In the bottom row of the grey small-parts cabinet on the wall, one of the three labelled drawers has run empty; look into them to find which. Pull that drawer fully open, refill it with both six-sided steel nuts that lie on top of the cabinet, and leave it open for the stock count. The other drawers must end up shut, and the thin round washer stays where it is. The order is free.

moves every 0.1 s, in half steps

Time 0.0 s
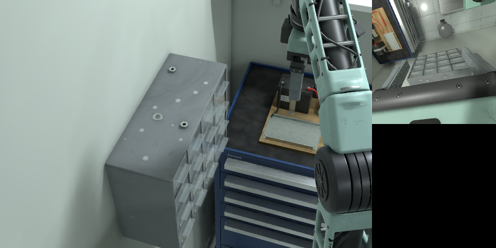C546 R547682456500600500466500406110e556666383

R501498496500500500466
R499506498501506502500
R494520500503518505500
R489538503503534511500
R485556509502550515500
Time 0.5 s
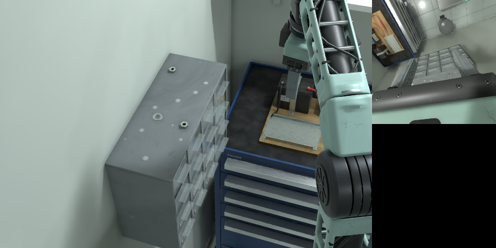C546 R546687457496600501453499412076e556666380

R481570509501562519500
R479576511500568523500
R479578511500570525500
R479576511498570524500
R479578511493568525500
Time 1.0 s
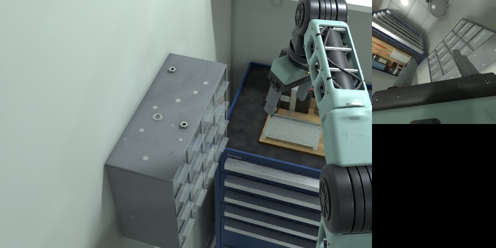C546 R541705460480598507415486449076e555666373

R476578512491570527500
R478578513488568528500
R479576511488568528500
R479578511486566529500
R479576511484564529500
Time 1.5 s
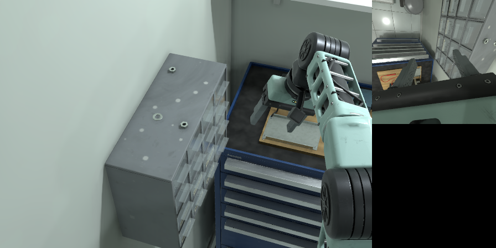C546 R535724464463592513407463503076e555666370

R479576511480564530500
R479578511477564531500
R479576511477562531500
R479576511475560533500
R479576511472560534500
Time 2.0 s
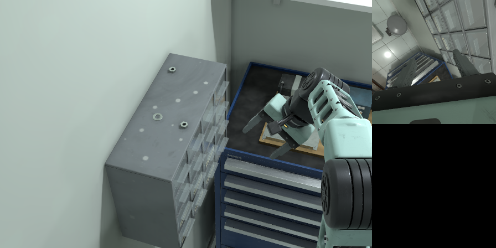C546 R530743467448584518435448555076e556666374

R480576513470558534500
R480576511469556533500
R479576511466554534500
R479574511466552536500
R479574511463552538500
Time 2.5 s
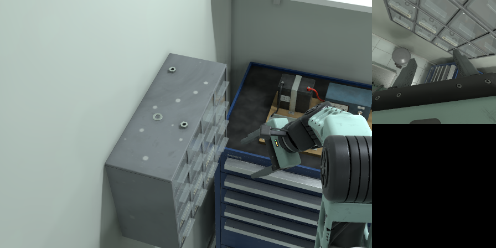C546 R525761470435573523482456588076e558667387

R480576511461550537500e520516580
R480576511459548537500
R481572509459544537500
R481568509459540537500
R486556507467532531500
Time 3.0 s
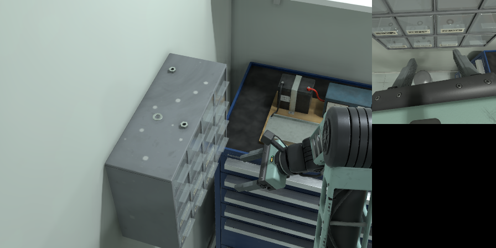C546 R520779473424560526525489596076e563672407

R490542506475524522500
R494524500486514513500
hold
R499500498498502501500
hold
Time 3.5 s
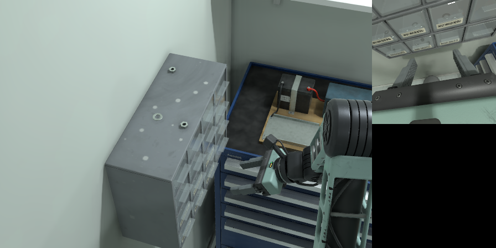C546 R519783474422556528534500594076e565676415

R501498498500500500500
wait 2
R497504503
R492514514
R483530533
R477542550
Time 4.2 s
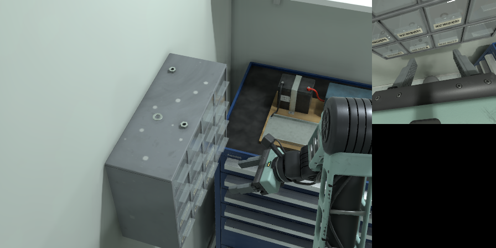C546 R517786477422556528534500594076e565678419

R473550561501500498500
R472550561
R473542549
R472530534
R474518520
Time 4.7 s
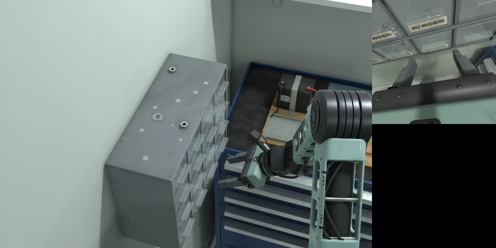C546 R511797490422557527533500594076e563688434

R472510513e495514517
R471508509
R473506507
R480502505
hold
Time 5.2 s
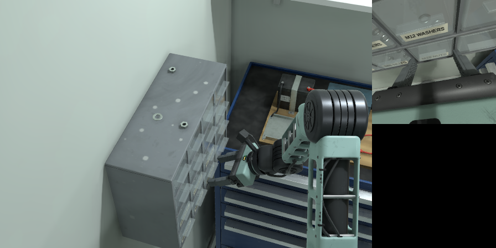C546 R504799493422557528534500594076e562691438

R499498498
R501498496500500500460
R501498496500500500460
R501498496500500500460
hold
hold
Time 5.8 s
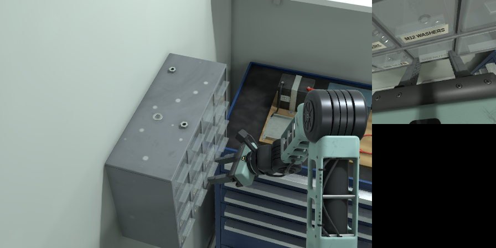C546 R504799493422557527533500594055e561691438

R501498498500500500460
R500498500500500500490
R500498500500500500490
R500498500500500500490
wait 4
R516498494
R532498488
R558498478
R571498473
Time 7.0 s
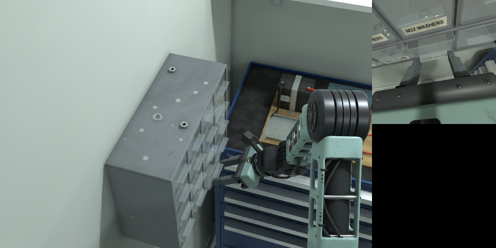C546 R509799491422557527533500594056e564690437

R578498471
R580498470
R576498470
R572498471
R558498476
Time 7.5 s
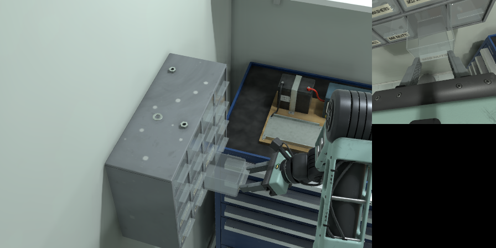C546 R527799485422557527533500594056e571688433

R542498482
R528498487
R521498489
R515498491
hold
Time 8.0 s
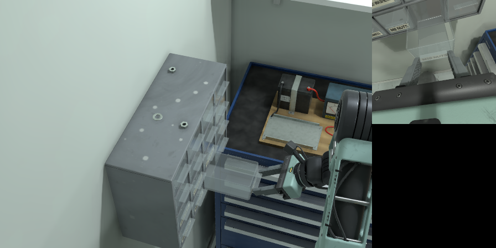C546 R533799482422557527533500594056e574688432

hold
R505498495501502498517
hold
hold
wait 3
R501498498
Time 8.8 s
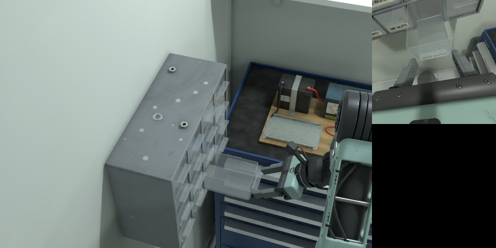C546 R534799482423557528534500594073e574687431

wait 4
R501498496
R502496494
hold
hold
hold
R505480495
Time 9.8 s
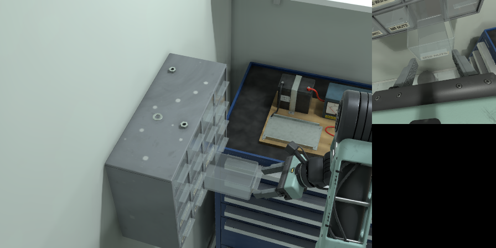C546 R534799482423557528534500594073e574687431

R510458494500500500465
R510426492
R501406488
R485394488
R467388485501498498500
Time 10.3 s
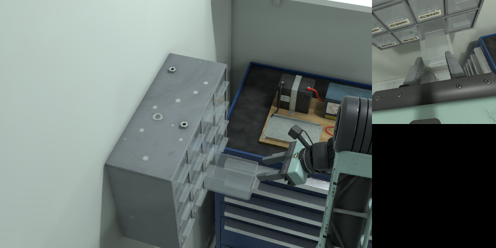C546 R534780480423557528534500594037e570678418

R454388486499498498500
R450386485
R452388485499500498500
R454390486
R452388485499500498500
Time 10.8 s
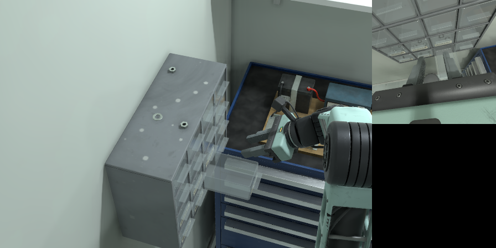C546 R523754477424560527534500594038e560668395

R450388485499500498500
R448388486
R446394486501500498500
R435398487
R424410488
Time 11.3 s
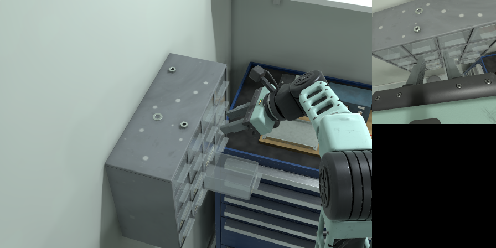C546 R510729474426561527534500594038e556666379

R412432489
R409456492
R422478492
R445492496
R472498497
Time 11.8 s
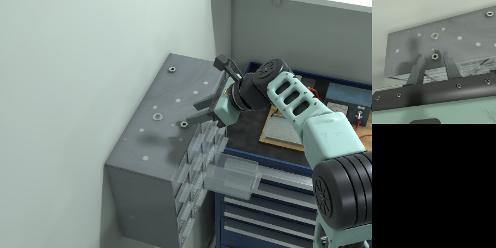C546 R492722473426561527534500594038e555666376

hold
hold
hold
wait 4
R489512501500494500500
R478526506500490500500
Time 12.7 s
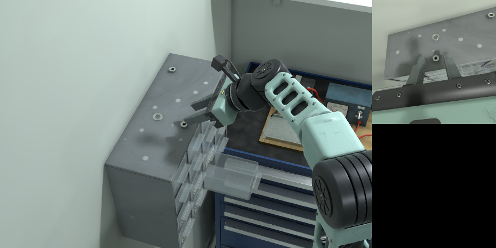C546 R491722473425561526533500594038e554666377

R473536509500488500500
R477534508500492500500
R486530505
R492524500
R497514497
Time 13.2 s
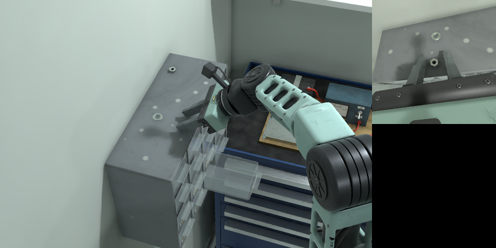C546 R486731476424561522528500596038e554667385

hold
hold
R501498496502500501463
hold
hold
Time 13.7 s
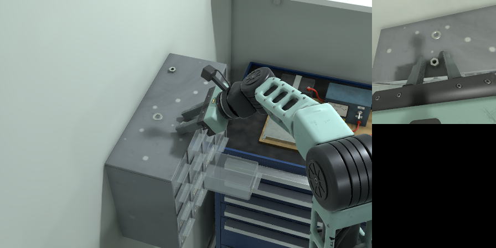C546 R486731475424561522528499596038e554667385

hold
hold
hold
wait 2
R505480497
R515462498
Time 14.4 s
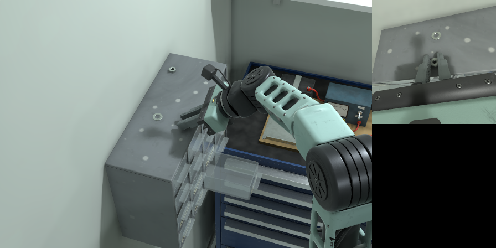C546 R486730475424561522528499596016e554667385

R542452499499500498500
R572460502497500495500
R599476508498502493500
R613498511496504491500
R612530513495504488500
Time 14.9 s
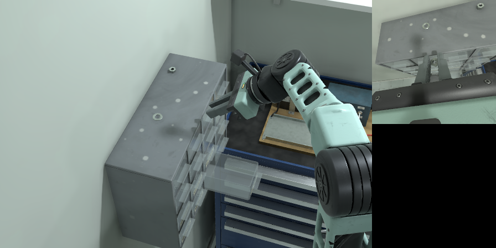C546 R505724477427565522529500596016e555666381

R599558516494504484500
R570590518493504480500
R539608517494504478500
R515620514494502478500
R505620514493502480500e507512560
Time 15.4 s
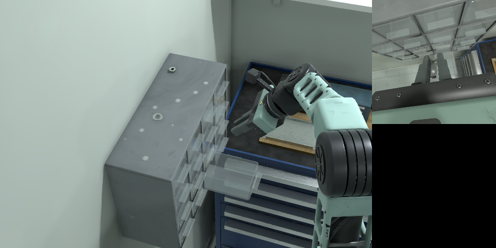C546 R518747482439577520531500595016e557667390

R501620513493502480500
R501622513493502480500
R499622512495502480500
R497620512495502480500
R497614510496502482500
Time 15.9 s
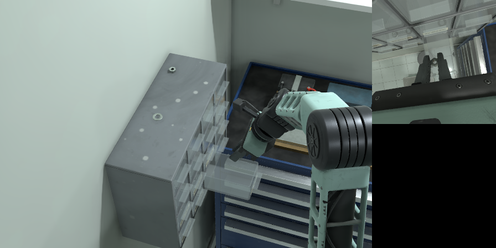C546 R517776485452586516533500594016e557672407

R496606509495502486500
R492596506498502491500
R489588503
R489572501e509530554
R492556500e511528546
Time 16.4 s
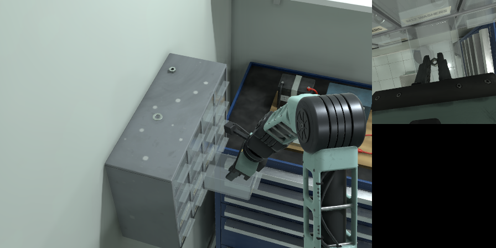C546 R515798487457589515534500594016e555680423

R496540499e512522534
R499530498e506516524
R501516498e505510514
Re503504505
hold
hold
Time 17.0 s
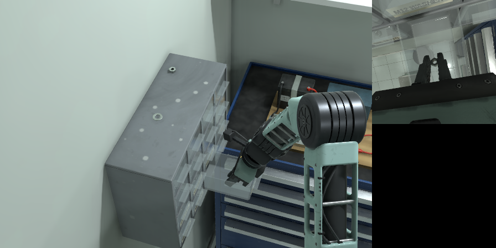C546 R515803488457589516534500594016e557683429

hold
hold
R499496496
hold
hold
R501498498
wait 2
R501498496500500500510
hold
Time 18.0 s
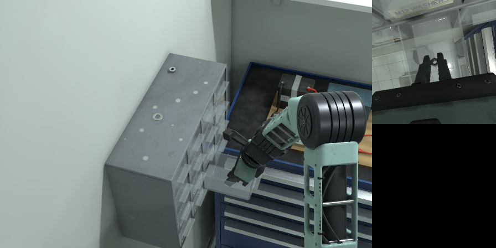C546 R514803487457589515534500594016e557683428

hold
R501498498
hold
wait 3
R503476497
R509452496
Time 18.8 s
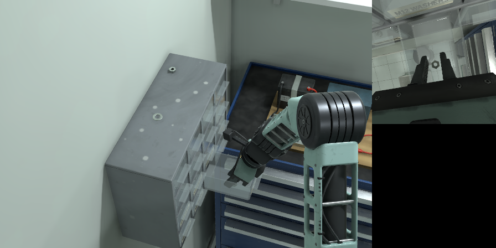C546 R515802487457589515534500594026e557683428

R516418496
R520396495500500500512
R518378503502500507500
R516372510505500514500
R511370521507500520500
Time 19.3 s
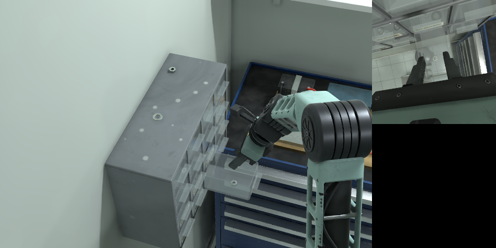C546 R518779488454587517534500594038e556674412

R509368527510498525500
R509370529509498527500
R508368531511500530500
R506368531511500530500
R503370534511500530500
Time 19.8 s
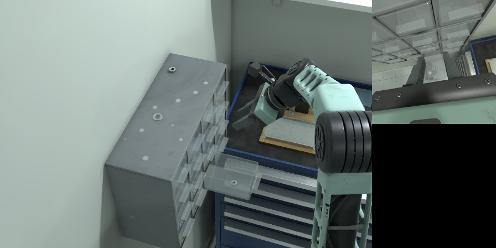C546 R520748496436574523534500594038e559671403

R492372539511498528500
R473380547509500527500e513506514
R442404555508500523500
R418430561506500518500
R395462561505500514500
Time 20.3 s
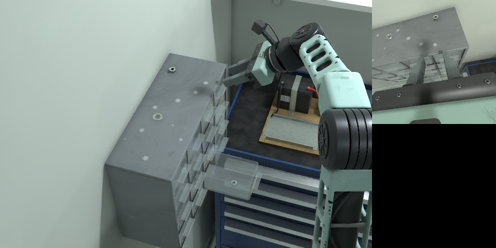C546 R512723507424559527533500594038e561672407

R387484559
R388498555503500505500
R396502549
R418504538
R441504526
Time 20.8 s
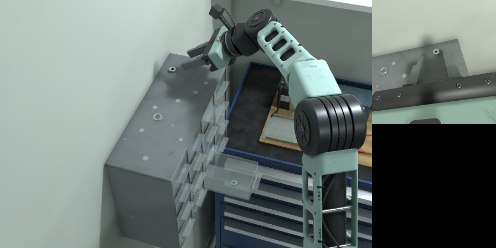C546 R487722520421555527533500595038e554679421

R470502513
hold
hold
hold
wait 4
R490512499499496502500
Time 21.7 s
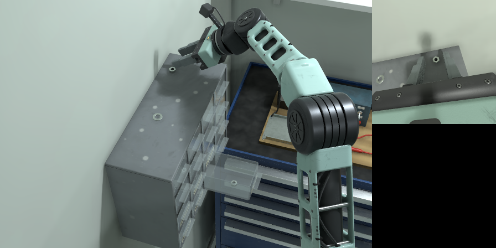C546 R483722522421555528533500594038e552680424

R478526505499494502500
R473534507500494500500
R478530505500496500500
R487526501
R492524500500498500500
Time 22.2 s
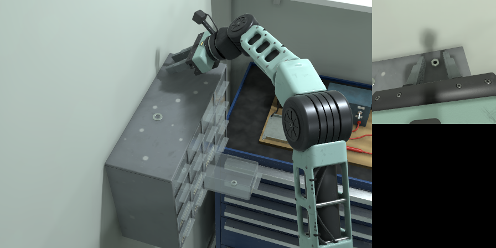C546 R479729524420555525529500596038e551684429

R497514497
hold
hold
R501496496500500500463
hold
hold
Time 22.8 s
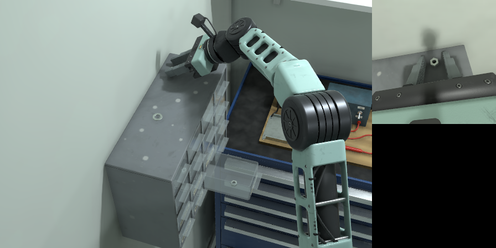C546 R478731524420555524529500596038e551684429

hold
hold
hold
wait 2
R506476493
R515458490
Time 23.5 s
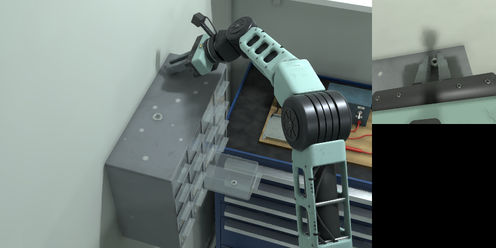C546 R478729524420555524529500596016e551684429

R542448474501500498500
R570460454499502496500
R593474438498502491500
R604488428496502491500
R609498423497500489500
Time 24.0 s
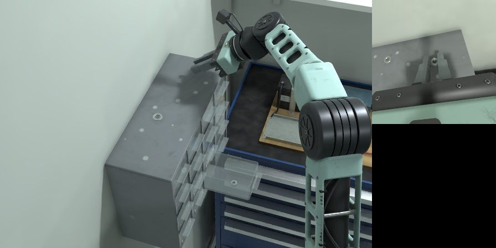C546 R497723512423559525530500595016e556676416

R609502423495500488500
R607510423495500486500
R603524424493502486500
R587558430492502481500
R565588443492502477500
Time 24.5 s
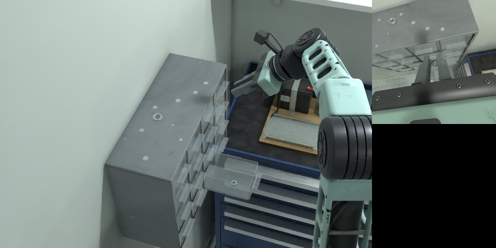C546 R520730496431568523532500595016e559670400

R534616459491500473500
R513626473491500473500
R499632481491502473500e500508533
R496630484492502475500
R494630484492502475500
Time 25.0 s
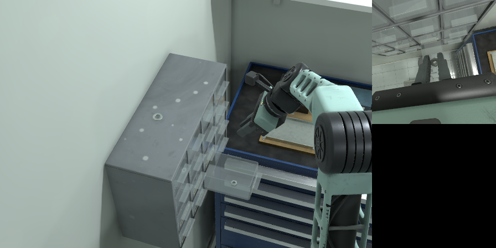C546 R522760491447583518533500594016e559671404

R494630484492502475500
R493626486492502477500
R495620488493502480500
R496608491495502486500
R500598492498500491500
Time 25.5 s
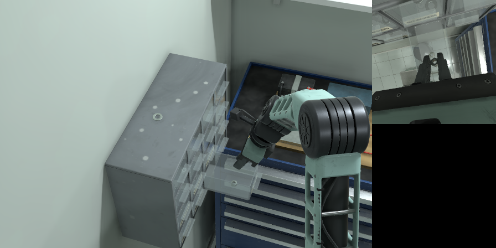C546 R520789489461591513534501594016e555676417

R502582494
R501568496
R501550498
R501534498
R501516496
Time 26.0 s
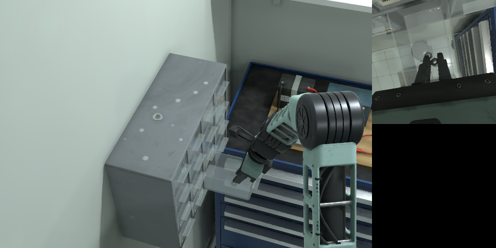C546 R520802488462591513534500594016e556682427

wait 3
R501498498500500500510
hold
hold
R501498496
hold
